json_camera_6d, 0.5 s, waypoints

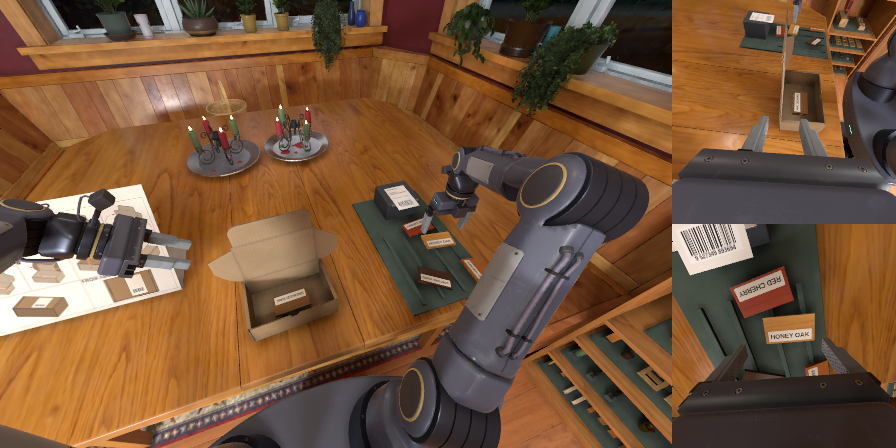R 322 7 756, -1 69 72, 98 -12 12, 108. L -315 62 518, 72 25 65, 36 67 -65, 44. Base. Head -17 46. Camera 1420, 0 -69 -72
{"right": {"position": [0.322, 0.007, 0.756], "rotation": [-0.174, -0.710, 0.683, 0.985, -0.122, 0.124], "gripper": 0.108}, "left": {"position": [-0.315, 0.062, 0.518], "rotation": [0.598, -0.699, -0.393, 0.359, 0.671, -0.648], "gripper": 0.044}, "base": [0.000, 0.000, 0.000], "head": [-0.298, 0.804]}

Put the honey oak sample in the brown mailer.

{"right": {"position": [0.332, 0.004, 0.761], "rotation": [-0.172, -0.712, 0.681, 0.985, -0.122, 0.121], "gripper": 0.108}, "left": {"position": [-0.315, 0.062, 0.518], "rotation": [0.598, -0.699, -0.393, 0.358, 0.671, -0.649], "gripper": 0.044}, "base": [0.000, 0.000, 0.000], "head": [-0.295, 0.804]}
